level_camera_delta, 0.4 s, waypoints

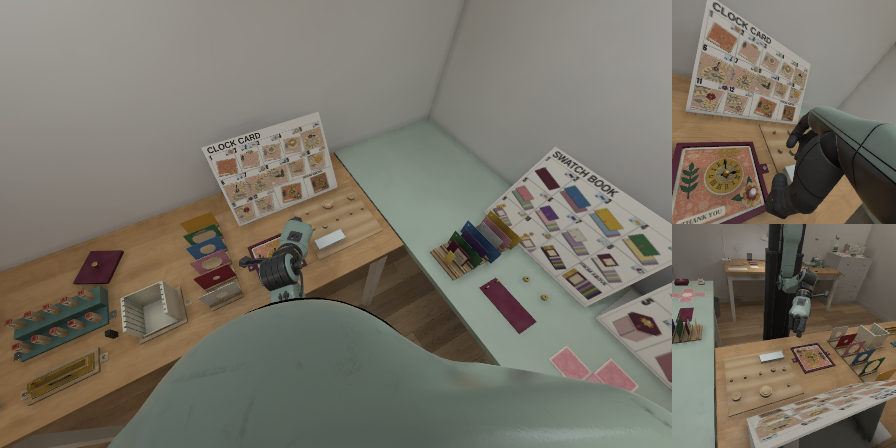R -131 723 409, -7 97 25, 21 -23 95, 30, tips 21 23 129, 22 90 131, 8 53 90, -13 48 80. Base. Camera 832, 0 83 56, 100 0 0

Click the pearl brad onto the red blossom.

done
